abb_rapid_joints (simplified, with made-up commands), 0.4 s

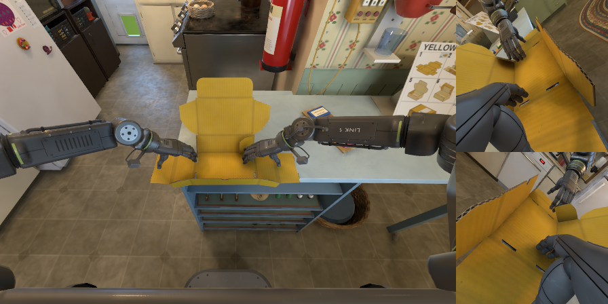R joints 90 44 -119 96 -56 32 122, 499 -117 807, 1 2 -100, 10 99 2, 81, tips 13 -21 97, 17 99 98, 4 100 99, -11 100 96, -25 101 74. L joints 84 57 -107 103 106 -37 -42, 488 175 824, 1 0 -100, -27 96 0, 81, tips 13 21 98, 18 -99 98, 3 -100 100, -11 -100 96, -24 -96 79. Torso joints 681. Base. Head 0 52. Camera 145 1 1344, 60 0 -80, 0 -100 0
T_ROB_R: MoveAbsJ [90.5,43.7,-119.5,95.8,-56.4,31.7,121.6], v10, fine, tool0;
T_ROB_R: g_MoveTo 80.6;
T_ROB_R: Set_thumb [12.8,-21.0,97.3];
T_ROB_R: Set_index [17.3,99.3,97.9];
T_ROB_R: Set_middle [3.7,99.6,99.3];
T_ROB_R: Set_ring [-10.6,99.6,96.1];
T_ROB_R: Set_little [-25.1,101.4,74.4];
T_ROB_L: MoveAbsJ [83.8,57.4,-107.0,103.5,106.0,-37.3,-42.4], v10, fine, tool0;
T_ROB_L: g_MoveTo 80.6;
T_ROB_L: Set_thumb [12.8,20.6,97.9];
T_ROB_L: Set_index [18.0,-99.3,98.2];
T_ROB_L: Set_middle [3.2,-99.7,99.6];
T_ROB_L: Set_ring [-10.8,-99.9,96.0];
T_ROB_L: Set_little [-24.1,-96.3,79.5];
Set_torso [680.9];
Set_base [0.0,0.0,0.0];
Set_head [0.1,52.1];

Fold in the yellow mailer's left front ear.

T_ROB_R: MoveAbsJ [90.6,42.6,-120.4,94.9,-57.0,31.8,122.6], v20, fine, tool0;
T_ROB_R: Set_thumb [10.8,-19.4,98.5];
T_ROB_R: Set_index [17.8,98.8,98.4];
T_ROB_R: Set_middle [2.0,100.5,101.0];
T_ROB_R: Set_ring [-10.5,99.7,96.4];
T_ROB_R: Set_little [-26.0,102.5,72.3];
T_ROB_L: MoveAbsJ [92.8,64.8,-107.9,113.3,107.1,-48.7,-44.3], v150, fine, tool0;
T_ROB_L: Set_thumb [12.8,20.9,97.8];
T_ROB_L: Set_index [17.6,-99.5,98.2];
T_ROB_L: Set_middle [3.4,-99.2,100.1];
T_ROB_L: Set_ring [-10.5,-100.7,96.0];
T_ROB_L: Set_little [-23.4,-96.6,79.2];
Set_torso [679.9];
Set_base [-0.1,0.0,0.0];
